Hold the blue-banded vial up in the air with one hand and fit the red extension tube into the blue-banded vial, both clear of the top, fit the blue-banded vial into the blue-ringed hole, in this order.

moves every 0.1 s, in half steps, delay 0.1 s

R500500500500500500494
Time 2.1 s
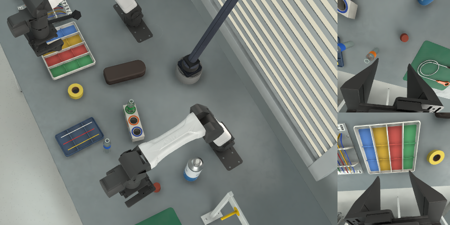C565 R446899497504600501554499416075 L525899372501600502554501416075

R503502479496500503500 L495498509499504508500
R509506444493502505491 L489492522494512519495
R515512413489504508500 L486488532492518529500
R518516395487504510492 L481482539489522536497
R515518389487504512500 L479482541489522538500
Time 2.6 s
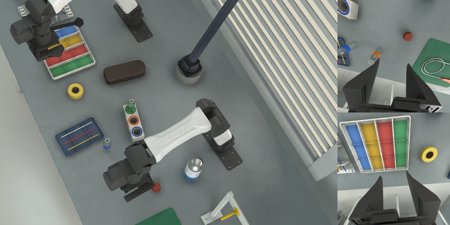C565 R449901482498600495552497415054 L522898377484599497545505411067

R515520389488504514493 L480486543489520538497
R517520389488504514500 L482490543489520538500
R520518390488504514492 L482490543489522538496
R519518388488502514500 L482490543489522538500
R519518386488502514492 L482492545489522538497
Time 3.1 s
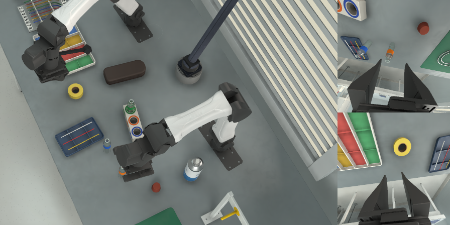C565 R454905458488598486551494414031 L518896386455589493529507405057

R521520384488504514500 L482498547489522536500
R521518384488504514493 L480500549489522536496
R521518386488504514500 L481504551489522538500
R521516386486504514492 L481506551489520538497
R522518390487504512500 L482512549489520536500
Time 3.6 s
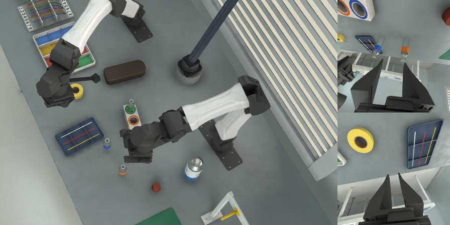C565 R459908433478595477549490414016 L513897397431572494513504401050

R522518394489504512500 L484516547487520536497
R518528405491502509500 L486520544487518536500
R512540426493502507500 L484520547486518534500
R507550451 L477522539492514527500
R504552473500502502500 L471528528496508517500
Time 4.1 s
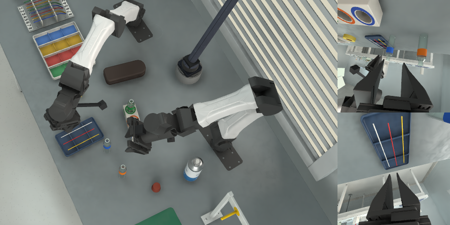C565 R462913417473592471549487414016 L509901406416554498501498400047

R502544488502500500500 L476526513499504508500
L487520508
hold
hold
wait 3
R497534496504502501500 L478512501500500502500
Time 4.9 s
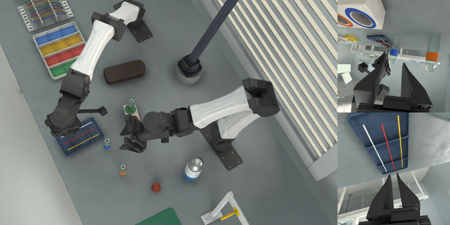C565 R462916415473592471549487414016 L506903407414550499499498400047

R495548491 L456514500501500504500
R492554489 L446520501
R494548489 L446514501
R496536488500500502500 L452508502501500506500
R494526489 L460508503
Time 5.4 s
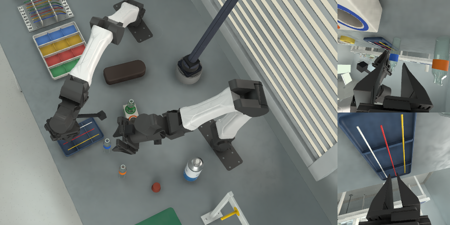C565 R461923414473592473548489413016 L498908407414550500499498400047

R495524493 L468508502
R497526496 L476506503
hold
R500522500 L488496502
L490494499501498504500
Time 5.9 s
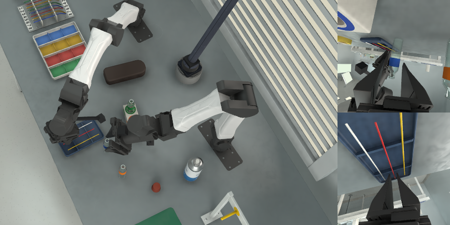C565 R460925413472592472548488413016 L494910408413549500499498400047

hold
L490494501
hold
hold
hold
R500518500502500502484 L492496501500500502472
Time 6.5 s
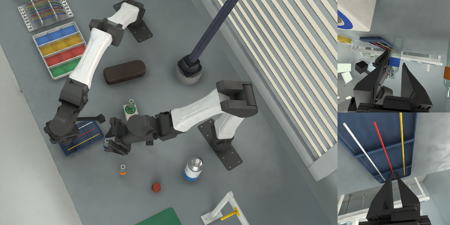C565 R460925412472592471548488413016 L493910408413549500499498400047

hold
hold
hold
L494496501500498502491
hold
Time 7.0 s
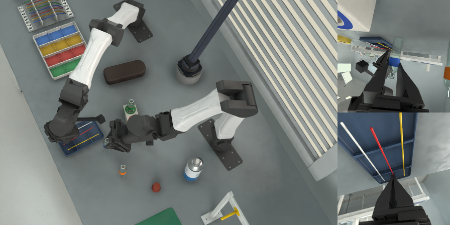C565 R460925412471591471549488413001 L493910408413549500499498400024

hold
hold
hold
hold
hold
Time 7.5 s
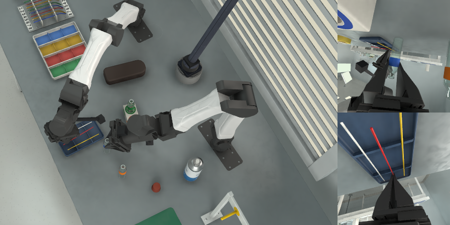C565 R460925412471591471549488413001 L493910408413549500499498400024

hold
hold
R507478505501496504500 L496484501
R513444506495492507500 L498472500
R526418501484486514500 L500456500498502502500
R535404489470484520500 L500444498499504504500
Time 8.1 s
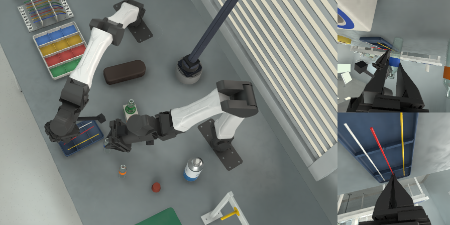C565 R462922413471591470551488415001 L494909408413550500499498400024

R544404480461480523500 L502438502501508506500
R548412479461480523500 L510442503503510508500
R551422487463480525500 L523458503505512505500
R552430493463480525500 L529472504504514503500
R554434497465480525500 L533482508504516501500
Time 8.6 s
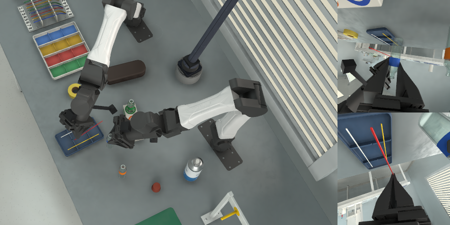C565 R472905409464573441566475429001 L497900408413548507493500400024

R552432495465480525500 L538492509506516499500
R552432493465480525500 L540494509506516499500
R552436495465480523500 L538494509506516499500
R554436495465480523500 L536490509506516501500
R556434495464478521500 L536488509506516501500
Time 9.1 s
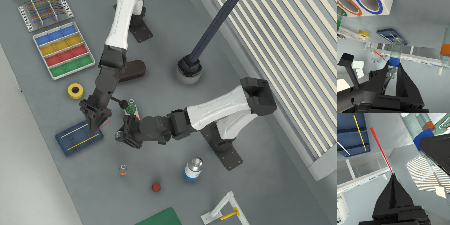C565 R484892407466547419581471449001 L504897410414547519481505402024

R558430494465478523500 L536486509506516501500
R558428494463478523500 L536486509506516501500
R558430494463478523500 L534482510506516503500
R558430496463478523500 L531478508504516503500
R560428498465478523500 L531478508505516505500
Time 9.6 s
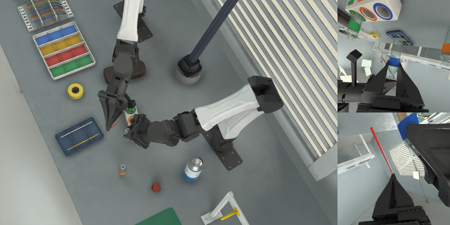C565 R498877405476515404593475473001 L512893412417545533468509406024

R563424500464478521500 L529478508505516505500
R564420499462478521500 L527476506505514505500
R569418501463478523500 L525480509505514505500
R574416496463478523500 L523480507504512503500
R578414494463478523500 L519478504503512506500
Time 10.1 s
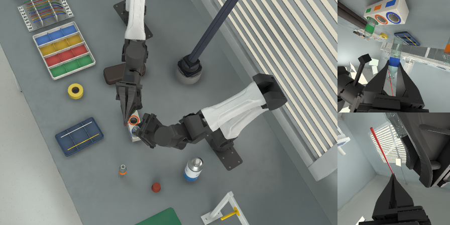C565 R511863404490488401599485492001 L518891414420542542459513410024

R574422492464480521500 L514480502
R567440491470484518500 L512480502501508506500
R545484492483490512500 L510482503501508504500
R526524497495494507500 L510484503
R510530499 L506486501501504504500
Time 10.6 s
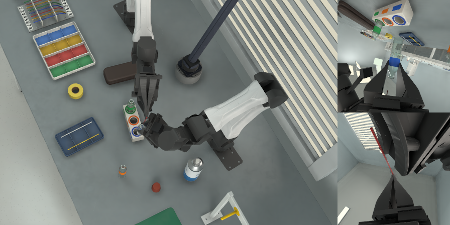C565 R524851403504468405600498505001 L522890415422541548454514412024

R506524501 L502486502
hold
hold
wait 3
R502522500502500502500
R498528502502504500500
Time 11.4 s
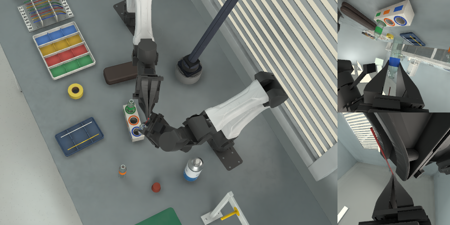C565 R524853403505467406600498506001 L522890415423541548454515413024

R497532504500504500500
R497528504
R501524504
R501520504
hold
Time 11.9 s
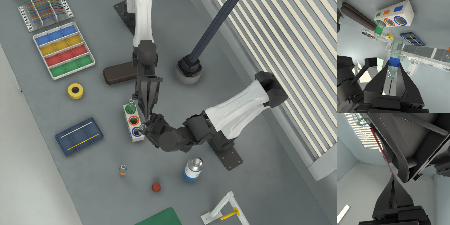C565 R523857404503467406600497504001 L522890415423541548454515413024

hold
hold
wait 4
R499532506500502500500
R497552510500504500500
R498568512
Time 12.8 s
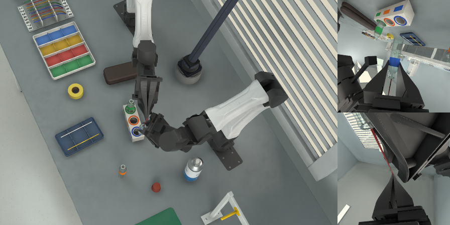C565 R523859405503466406600497504001 L522890415423541548454515413024

R500568512 L498486500
R502560512 L500480498
R502554512 L499472496
R501544510 L499468496
R501538508 L500470498
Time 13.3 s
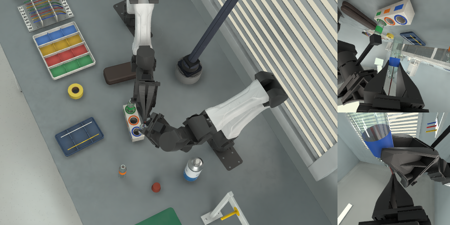C565 R523871408502466406600497503001 L523888414422541548453515413024

R501532506 L500476498
R501528504 L498478498
hold
hold
hold
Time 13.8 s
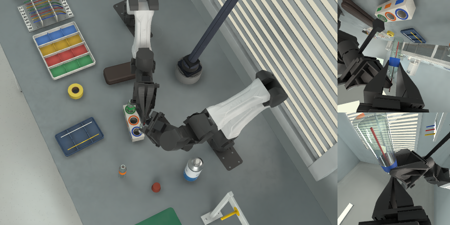C565 R523875409502466406600497503001 L522885414422541548453514413024

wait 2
R502512502500500502510
R502512502500500502509
R506510503502498500500
hold
R508498515
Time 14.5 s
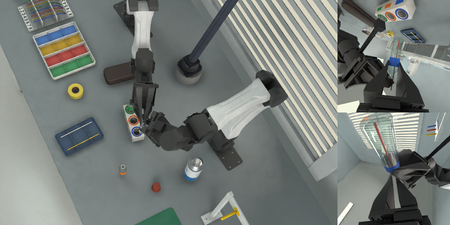C565 R522875409501466406600497502010 L523885414422541548454515413024

R507478537
R489456554502504500500 L493494507496498499500
R457436556500512500500 L486502518487494492500
R429426546498518500500 L480512529480488485500
R410428534498522500500 L481520537473484479500
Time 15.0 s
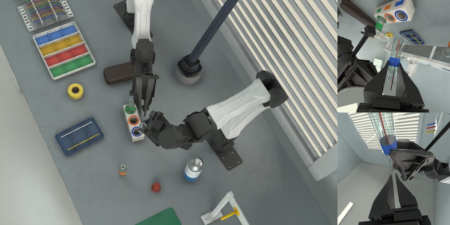C565 R518867417497466406600497499010 L522887416424547544456513411024

R405440527498524502500 L480528535473482479500
R414452524500522502500 L482538529477484481500
R430458519500516502500 L483544520484490486500
R450460515498510500500 L484538514491494493500
R467464510496506503500 L489530508
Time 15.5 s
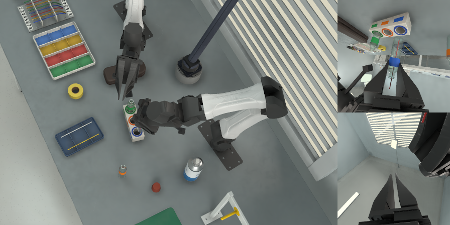C565 R500857422484467407599497484010 L518896423429565527467504406024

R485472506
hold
L498508502500500500500
hold
hold
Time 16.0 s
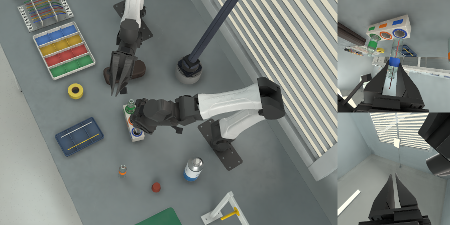C565 R497855423482466408598498482010 L517898423429565526468503405024

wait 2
L498514502
L496524503
L494532503
L494532503500500502500
L496526501501502510500
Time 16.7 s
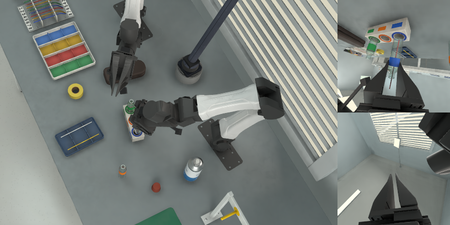C565 R497855423482466408598498482010 L517902423429565526468503405024

L500520498502502518500
L510520499503502522500
L514518500505500524500
L514524500504500518500
L510526501504500514500
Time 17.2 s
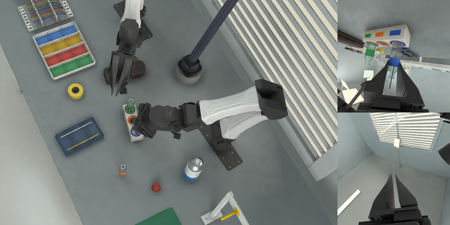C565 R497855423482466408598498482010 L518906423420553527467499405024

L508524501503500508500
L508518501503500506500
L510516501502500502500
hold
hold
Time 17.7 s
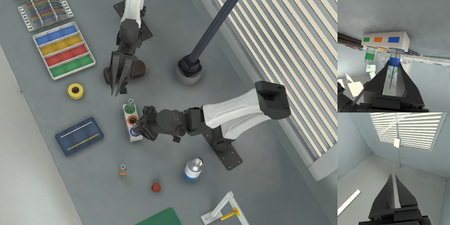C565 R497855423482466408598498482010 L518908423416547528467497406024

R498484502498500500500
hold
hold
R498486500
hold
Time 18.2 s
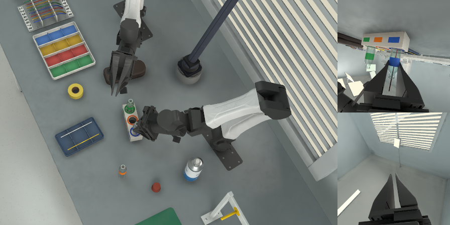C565 R497855423482466408598498482010 L518908423416547528467497406024

L510516501503500494516
hold
hold
L510516501501500496500
L512510500
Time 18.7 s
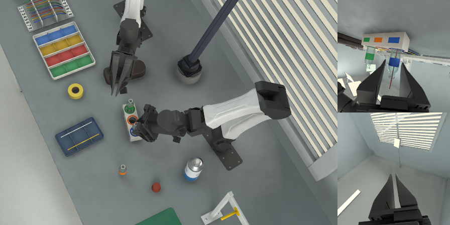C565 R497855423482466408598498482010 L518909423416547528467498406040

L518482496500500498500
L527446490498502500500
L532412486499502504500
L532394486499502508500
L533406488
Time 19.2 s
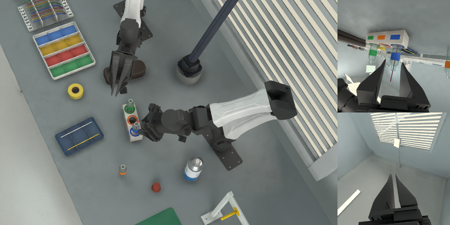C565 R497855423482466408598498482010 L524898421417547528467497406040

L531430490
L519462493
L510480497
hold
hold
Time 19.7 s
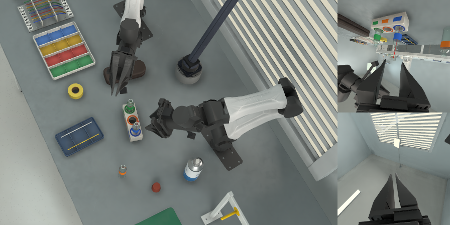C565 R497855423482466408598498482010 L528890419417547528467497406040

hold
hold
hold
hold
hold
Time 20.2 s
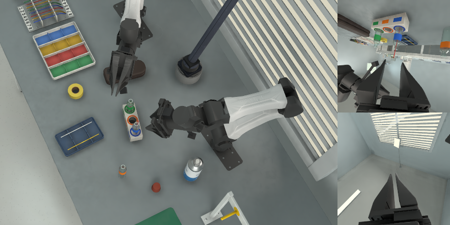C565 R497855423482466408598498482010 L528890419417547528467498406040

hold
hold
hold
hold
hold
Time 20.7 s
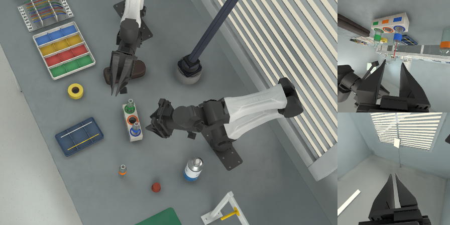C565 R497855423482466408598498482010 L528890419417547528467497406040

done
